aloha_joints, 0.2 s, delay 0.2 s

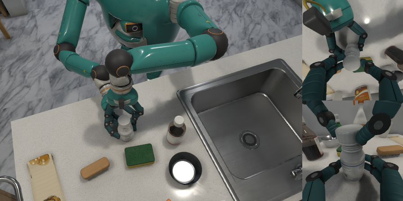R joints 80 14 -45 90 17 -44 122, 602 224 38, 63 74 -25, 76 -65 0, 44, tips 0 -30 145, 12 31 146, -12 31 146. L joints 126 65 -80 83 -82 95 160, 595 224 114, 15 7 -99, -41 91 0, 34, tips 0 25 145, 12 -25 146, -12 -27 146. Torso joints 394. Camera 905 431 809, -50 -19 -84, -40 92 3
[2.192, 1.141, -1.389, 1.455, -1.427, 1.665, 2.791, 0.27, 0.000, 0.025, 0.145, 0.012, -0.025, 0.146, -0.012, -0.027, 0.146, 1.395, 0.244, -0.787, 1.574, 0.293, -0.761, 2.129, 0.35, 0.000, -0.030, 0.145, 0.012, 0.031, 0.146, -0.012, 0.031, 0.146, 0.394]

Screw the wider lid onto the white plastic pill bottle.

[2.181, 1.110, -1.384, 1.355, -1.384, 1.694, 2.727, 0.15, 0.000, 0.003, 0.137, 0.012, -0.008, 0.141, -0.012, -0.008, 0.140, 1.394, 0.244, -0.787, 1.574, 0.293, -0.760, 2.129, 0.23, 0.000, -0.007, 0.138, 0.012, 0.011, 0.141, -0.012, 0.011, 0.141, 0.394]
